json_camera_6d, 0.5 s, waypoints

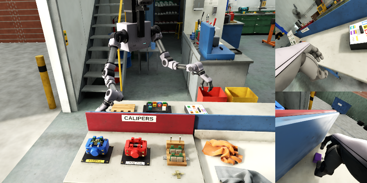R -268 230 1450, 11 96 27, -97 16 -17, 24, tips 15 20 109, 23 74 110, 5 43 74, -11 40 66, -27 37 60. L 605 -17 1715, 7 93 35, -65 -22 72, 39, tips 15 -19 124, 23 -74 125, 5 -74 125, -11 -40 66, -27 -38 59. Base. Camera 884, -3 -89 -45
{"right": {"position": [-0.268, 0.230, 1.450], "rotation": [0.203, 0.242, -0.949, -0.973, 0.162, -0.166], "gripper": 0.024, "thumb": [0.015, 0.020, 0.109], "index": [0.023, 0.074, 0.110], "middle": [0.005, 0.043, 0.074], "ring": [-0.011, 0.040, 0.066], "little": [-0.027, 0.037, 0.060]}, "left": {"position": [0.605, -0.017, 1.715], "rotation": [-0.755, 0.279, -0.594, -0.653, -0.223, 0.724], "gripper": 0.039, "thumb": [0.015, -0.019, 0.124], "index": [0.023, -0.074, 0.125], "middle": [0.005, -0.074, 0.125], "ring": [-0.011, -0.040, 0.066], "little": [-0.027, -0.038, 0.059]}, "base": [0.000, 0.000, 0.000]}

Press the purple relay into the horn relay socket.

{"right": {"position": [-0.267, 0.258, 1.465], "rotation": [0.203, 0.241, -0.949, -0.973, 0.161, -0.167], "gripper": 0.024, "thumb": [0.015, 0.019, 0.109], "index": [0.023, 0.074, 0.110], "middle": [0.005, 0.043, 0.074], "ring": [-0.011, 0.040, 0.066], "little": [-0.027, 0.037, 0.060]}, "left": {"position": [0.605, -0.017, 1.715], "rotation": [-0.755, 0.279, -0.594, -0.653, -0.223, 0.724], "gripper": 0.039, "thumb": [0.015, -0.019, 0.124], "index": [0.023, -0.075, 0.125], "middle": [0.005, -0.074, 0.125], "ring": [-0.011, -0.040, 0.065], "little": [-0.027, -0.038, 0.059]}, "base": [0.000, 0.000, 0.000]}
